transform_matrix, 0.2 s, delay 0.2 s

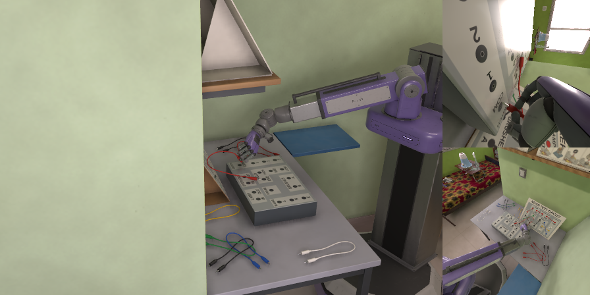R 638 -355 898, 69 -40 -61, 50 87 0, 0, tips 18 38 104, 20 57 104, 7 33 70, -8 29 64, -17 31 57. Base. Camera 1789 1082 1928, -53 -71 -47, -80 60 0
matrix: -0.524 0.499 0.690 0.638 0.303 0.867 -0.397 -0.355 -0.796 0.001 -0.605 0.898; gripper: 0.000; thumb: 0.018 0.038 0.104; index: 0.020 0.057 0.104; middle: 0.007 0.033 0.070; ring: -0.008 0.029 0.064; little: -0.017 0.031 0.057
base: 0.000 0.000 0.000

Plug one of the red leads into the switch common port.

matrix: -0.524 0.499 0.690 0.655 0.303 0.867 -0.397 -0.363 -0.796 0.001 -0.605 0.902; thumb: 0.021 0.056 0.089; index: 0.023 0.041 0.093; middle: 0.007 0.032 0.071; ring: -0.009 0.029 0.063
